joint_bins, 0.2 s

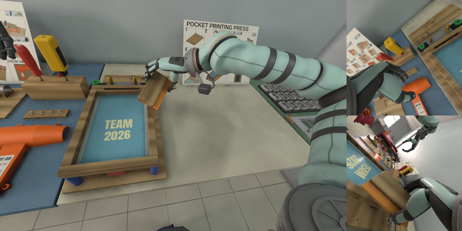R joints 85 90 -54 123 99 -42 20, 540 -174 1017, 36 19 -91, 57 73 37, 61, tips 13 1 105, 20 74 106, 5 74 105. L joints 134 49 -97 57 155 -117 74, 602 151 1107, -47 0 -88, -88 0 47, 34, tips 13 -16 104, 20 -63 106, 5 -63 106. Torso joints 145. Base. Head -26 33. Camera 209 -40 1253, 58 -36 -73, -42 -90 11

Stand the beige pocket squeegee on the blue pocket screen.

127 110 131 147 42 114 223 146 128 128 128 128 128 128 128 128 128 128 123 128 127 128 129 131 107 128 128 128 128 128 128 128 128 128 128 128 128 128 128 128
